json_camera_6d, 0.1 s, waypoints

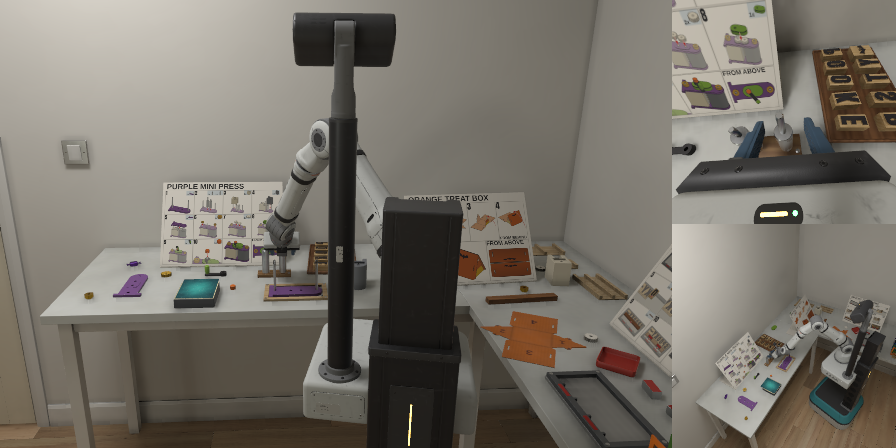R -176 91 1792, -6 39 92, 100 -1 7, 56. Base. Camera 711, 1 -95 -30
{"arm": {"position": [-0.176, 0.091, 1.792], "rotation": [-0.035, -0.922, 0.385, 0.997, -0.008, 0.072], "gripper": 0.056}, "base": [0.000, 0.000, 0.000]}

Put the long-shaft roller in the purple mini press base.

{"arm": {"position": [-0.176, 0.091, 1.792], "rotation": [-0.030, -0.923, 0.384, 0.998, -0.007, 0.060], "gripper": 0.016}, "base": [0.000, 0.000, 0.000]}
